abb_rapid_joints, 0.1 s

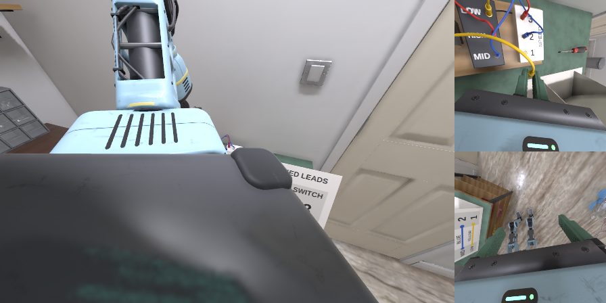R joints -15 147 45 116 -49 70 -124, 390 -187 361, 0 0 -100, 0 -100 0, 110. L joints 9 136 -81 119 -117 -36 -102, 178 608 174, 50 -7 -86, 53 -76 38, 11. Torso joints 480. Base. Head 72 42. Camera 87 79 609, 23 71 -67, 95 -31 0
T_ROB_R: MoveAbsJ [-15.4,146.7,45.1,116.1,-48.5,69.6,-124.4], vmax, fine, tool0;
T_ROB_R: g_MoveTo 110.0;
T_ROB_L: MoveAbsJ [9.4,136.0,-81.5,118.5,-117.3,-35.8,-102.2], vmax, fine, tool0;
T_ROB_L: g_MoveTo 10.9;
Set_torso [480.2];
Set_base [0.0,0.0,0.0];
Set_head [71.9,41.9];

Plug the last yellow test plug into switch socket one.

T_ROB_R: MoveAbsJ [-15.4,146.7,45.1,116.1,-48.6,69.6,-124.4], vmax, fine, tool0;
T_ROB_L: MoveAbsJ [20.4,131.8,-81.2,120.3,-109.6,-23.0,-122.3], vmax, fine, tool0;
T_ROB_L: g_MoveTo 0.5;
Set_base [0.1,-0.1,0.0];
